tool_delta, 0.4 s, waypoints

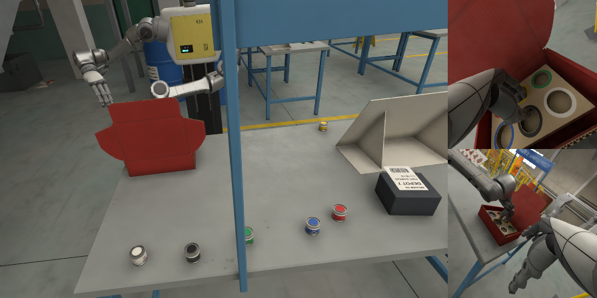R -546 407 1082, 15 97 -21, 55 -26 -80, 104, tips 9 -10 133, 25 110 136, 6 112 135, -12 113 132. L -289 552 894, 1 100 1, -8 0 100, 20, tips 16 -32 134, 25 -68 135, 7 -68 135, -11 -46 60. Base. Camera 1409, -4 54 84, 100 8 0

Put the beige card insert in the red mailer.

R500500500500500500499t500500500i500502500m500500500r500500500 L500499533501500500485t502479494i499509497m500511496r500501501 B500500500
